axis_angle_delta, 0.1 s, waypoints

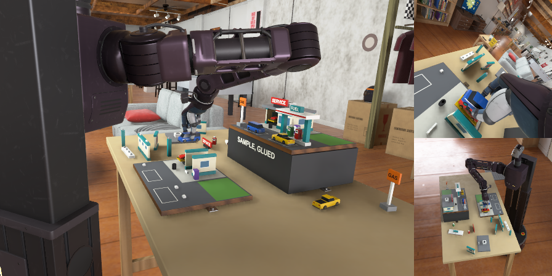R 371 -119 963, 1 0 -100, 61 79 0, 14, tips 14 20 104, 13 56 105, 6 38 52, -9 36 47, -18 35 42. Base. Camera -456 -495 1187, 91 35 -25, 36 -93 3

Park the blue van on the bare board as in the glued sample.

position: -3.3 2.8 0.0; rotation: 0.01 0.00 1.00 22.5; gripper: 0.0; thumb: 0.2 1.9 -0.6; index: 0.2 -1.7 -0.6; middle: 0.0 0.0 0.1; ring: 0.0 0.0 0.0; little: 0.0 0.0 0.0
base: -0.1 0.0 0.0
